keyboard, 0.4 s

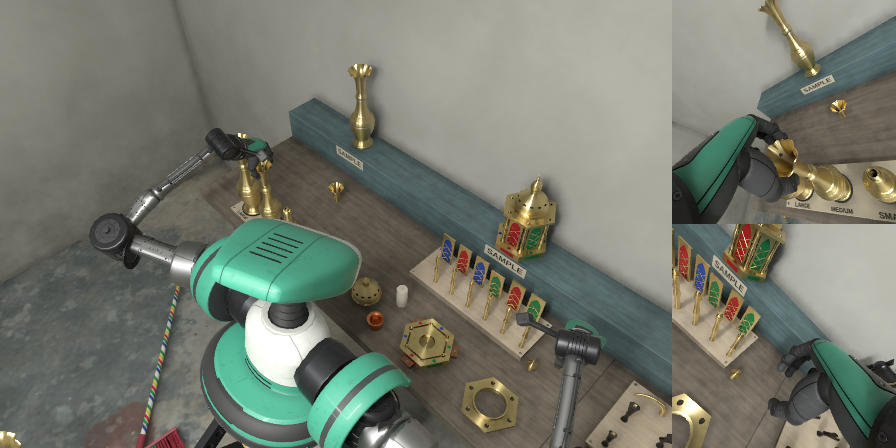R 420 1035 565, 0 100 0, 61 0 79, 39, tips 15 20 125, 24 74 126, 6 74 125, -10 40 66, -21 39 60. L -274 967 1137, 2 99 11, -41 11 -91, 32, tips 15 -21 124, 24 -69 125, 6 -66 125, -10 -43 56, -22 -42 51. Base. Camera 1208, -5 73 69, 100 7 0

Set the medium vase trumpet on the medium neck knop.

R> x1 L> f8 w1 x15
